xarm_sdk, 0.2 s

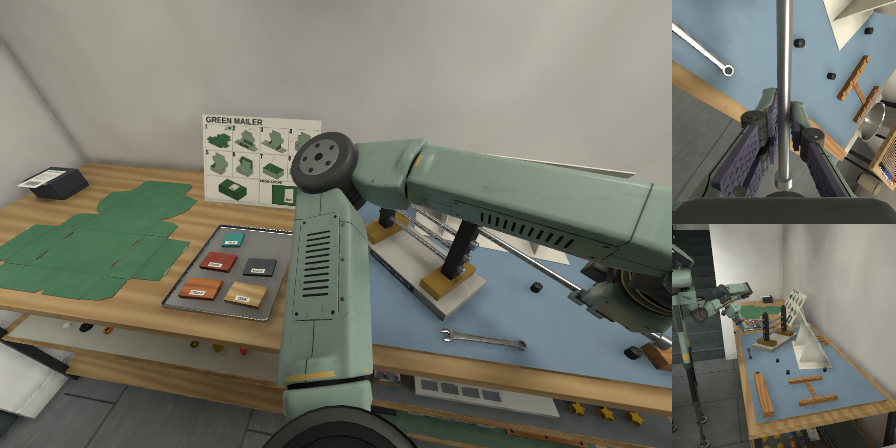R 466 -375 227, 42 -40 -82, 49 -66 57, 10. Base. Camera 240 3 560, 75 3 -66, 3 -100 0
arm.set_servo_cartesian([466.4, -374.6, 227.4, 145.0, -4.9, 39.8])
arm.set_gripper_position(74)
base.move(0.0, 0.0, 0.0)

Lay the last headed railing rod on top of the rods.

arm.set_servo_cartesian([474.7, -367.9, 228.4, 145.0, -4.8, 39.8])
arm.set_gripper_position(0)
base.move(0.0, -0.2, 0.0)
